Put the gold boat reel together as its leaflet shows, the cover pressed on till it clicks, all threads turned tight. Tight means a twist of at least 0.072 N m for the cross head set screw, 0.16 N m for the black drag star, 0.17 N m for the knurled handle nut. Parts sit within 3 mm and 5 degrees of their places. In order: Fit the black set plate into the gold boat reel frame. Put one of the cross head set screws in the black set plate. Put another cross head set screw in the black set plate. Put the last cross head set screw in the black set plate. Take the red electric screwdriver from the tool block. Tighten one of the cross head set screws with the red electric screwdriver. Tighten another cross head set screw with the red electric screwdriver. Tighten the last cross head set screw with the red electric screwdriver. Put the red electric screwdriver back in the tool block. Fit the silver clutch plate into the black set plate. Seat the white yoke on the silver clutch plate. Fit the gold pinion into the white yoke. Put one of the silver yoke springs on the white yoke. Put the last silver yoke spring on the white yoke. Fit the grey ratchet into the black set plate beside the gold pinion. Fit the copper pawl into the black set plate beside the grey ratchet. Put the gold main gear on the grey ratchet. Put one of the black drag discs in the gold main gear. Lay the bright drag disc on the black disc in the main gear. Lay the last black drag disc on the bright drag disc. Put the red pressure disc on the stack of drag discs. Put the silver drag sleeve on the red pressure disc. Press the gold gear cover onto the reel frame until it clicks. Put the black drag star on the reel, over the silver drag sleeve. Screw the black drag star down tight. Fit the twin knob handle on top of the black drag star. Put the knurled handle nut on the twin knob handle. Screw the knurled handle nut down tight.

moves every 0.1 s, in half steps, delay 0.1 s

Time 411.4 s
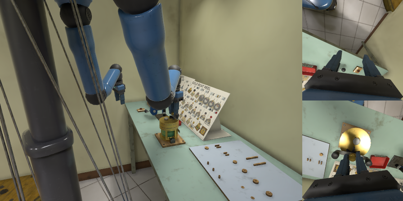C517 R528592485500600500440500580023e506544408 L441593550502599514440490579064e429557465

R500502500500606500500
R498502499500608500500
R498502499500608500500
R498502499500606500500
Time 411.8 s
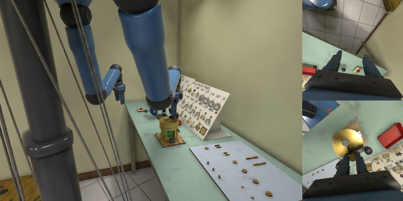C517 R528592484500600500528500596023e506544408 L441593550502599514440490579064e429557465

R500502500500606500500
R500500500500606500500
R500500500500606500500
R500500500500604500500
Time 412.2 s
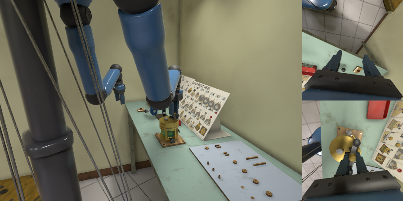C517 R528592484500600500584500554023e506544408 L441593550502599514440490579064e429557465

R500500500500598500500
R500500500500560500500
R500500500500520500500
hold
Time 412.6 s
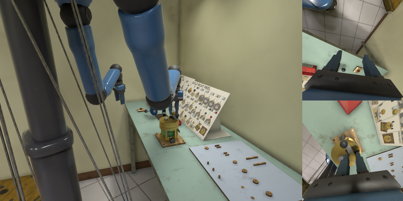C517 R528592484500600500600500500023e506544408 L441593550502599514440490579064e429557465

hold
R500500500500500500510
R500500500500500500506
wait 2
R500500500500492500500
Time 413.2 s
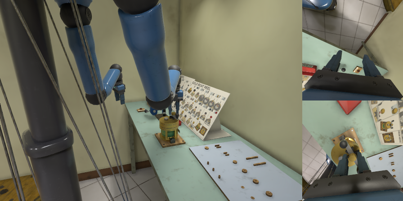C517 R528592484500600500600500500033e506544408 L441593550502599514440490579064e429557465

R500500500500454500500
R498500499500414500500
R498500499500398500500
R500500500500394500500
